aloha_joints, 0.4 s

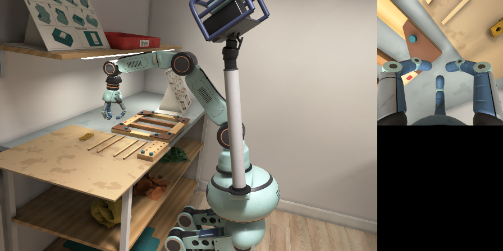R joints -2 23 71 0 73 -16, 569 14 67, 0 0 -100, 95 30 0, 29, tips 0 -27 133, 18 10 133, -18 10 133. Torso joints 69. Base. Camera -142 1296 534, 23 -92 -31, -95 -27 12
[-0.027, 0.406, 1.240, -0.008, 1.266, -0.280, 0.20, 0.000, -0.027, 0.133, 0.018, 0.010, 0.133, -0.018, 0.010, 0.133, 0.069, 0.000, 0.000, 0.000]

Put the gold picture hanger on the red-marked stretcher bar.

[-0.204, 0.514, 1.063, -0.046, 1.340, 0.096, 0.14, 0.000, -0.021, 0.131, 0.013, 0.008, 0.131, -0.013, 0.008, 0.131, 0.069, 0.000, 0.000, 0.000]
